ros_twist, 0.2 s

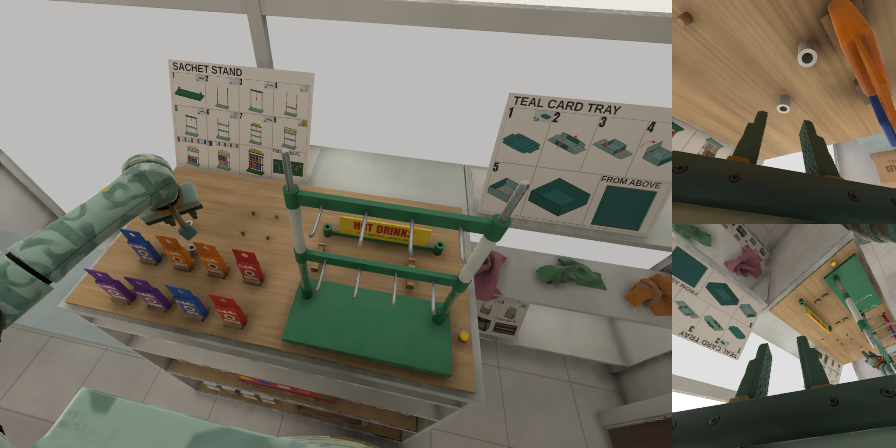R 444 -405 514, 28 31 -91, -84 53 -7, 30. L 495 465 82, 34 28 -90, -63 78 0, 38. Base. Head 12 50. Camera 110 16 617, 63 13 -77, 21 -98 0

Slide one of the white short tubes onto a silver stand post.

right_twist: {linear: {x: 0.000, y: 0.000, z: 0.000}, angular: {x: 0.00, y: 0.00, z: 0.00}}
right_gripper: {position: 0.030}
left_twist: {linear: {x: 0.045, y: 0.035, z: -0.117}, angular: {x: 0.01, y: -0.04, z: 0.00}}
left_gripper: {position: 0.038}
cmd_vel: {linear: {x: 0.000, y: 0.000}, angular: {z: 0.00}}
head: {pan: 0.00, tilt: 0.00}
